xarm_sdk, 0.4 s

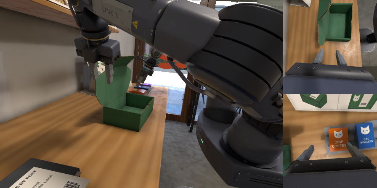R 520 -338 912, 36 -3 -93, -10 -100 0, 110. L 551 198 1033, 5 -45 -89, -99 12 -12, 40. Base. Camera 355 634 1125, 15 -95 -28, -98 -18 9
right.set_servo_cartesian([520.3, -338.4, 912.1, -179.9, -20.9, -5.5])
right.set_gripper_position(848)
left.set_servo_cartesian([550.8, 197.7, 1033.1, -172.3, -26.0, -100.1])
left.set_gripper_position(311)
base.move(0.0, 0.0, 0.0)

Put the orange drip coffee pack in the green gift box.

right.set_servo_cartesian([536.7, -378.1, 901.6, -179.9, -20.8, -5.0])
right.set_gripper_position(850)
left.set_servo_cartesian([568.5, 208.0, 1010.7, -179.7, -26.0, -96.5])
